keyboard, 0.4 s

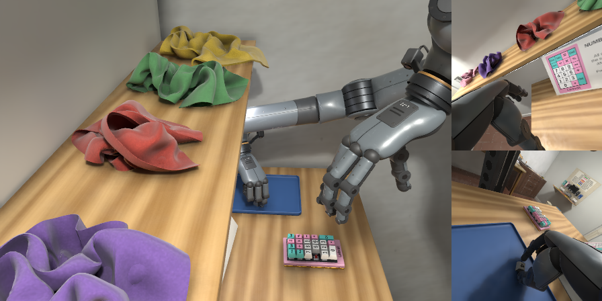R 65 693 1006, 0 100 1, 43 0 -90, 10, tips 16 28 124, 25 65 125, 6 43 75, -13 40 67. L 181 323 482, 0 100 0, 95 0 32, 96, tips 17 13 122, 29 -106 123, 6 -107 125, -18 -107 121. Camera 715, -1 47 88, 100 3 0

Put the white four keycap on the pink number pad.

R> x6 thumb 0 4 0 index 0 -4 0
